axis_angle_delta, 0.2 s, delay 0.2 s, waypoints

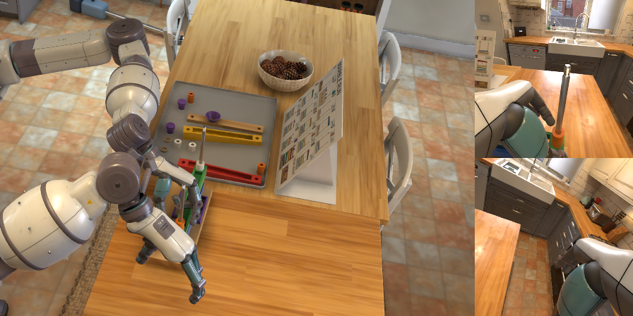R 777 -553 288, 0 0 -100, 87 -50 0, 119, tips 21 -14 152, 30 130 154, 6 130 155. L 777 -267 147, 15 -55 -82, -97 -25 0, 29, tips 22 -24 153, 22 -92 155, 8 -54 92. Base. Camera 816 -1384 1345, 6 75 -65, 99 3 12

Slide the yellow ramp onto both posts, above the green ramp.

right position: 0.0 0.1 0.0; rotation: -0.01 0.08 1.00 0.7; thumb: 0.0 0.0 0.0
left position: -2.8 3.0 4.1; rotation: -0.32 0.41 -0.85 0.7; gripper: 3.0; thumb: 0.0 0.0 0.0; index: 0.0 0.1 0.0; middle: 0.0 0.0 0.1
base: 0.0 0.0 0.0
